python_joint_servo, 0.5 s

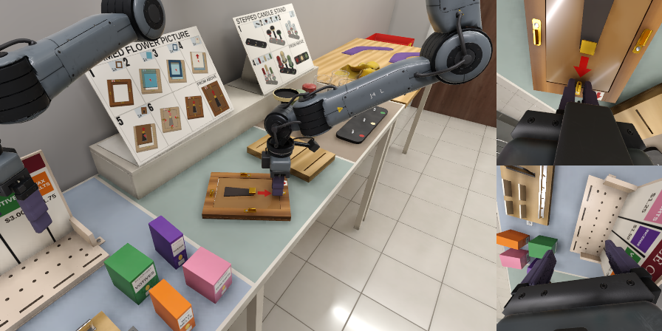R joints 35 -8 1 52 49 -83 120, 599 -227 210, 2 4 -100, 25 -97 -3, 94. L joints -1 28 -72 93 -19 -66 26, 133 75 35, 0 0 -100, -91 -42 0, 18. Torso joints 687. Base. Camera 755 289 589, -73 -36 -59, -44 90 0
right.servo_j([0.615, -0.133, 0.020, 0.902, 0.856, -1.456, 2.094])
right.gripper.move(0.094)
left.servo_j([-0.011, 0.486, -1.251, 1.631, -0.331, -1.143, 0.448])
left.gripper.move(0.018)
torso.move(0.687)
base.move(0.000, 0.000, 0.000)

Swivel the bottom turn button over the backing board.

right.servo_j([0.616, -0.133, 0.021, 0.900, 0.855, -1.456, 2.094])
left.servo_j([-0.011, 0.483, -1.230, 1.666, -0.382, -1.178, 0.429])
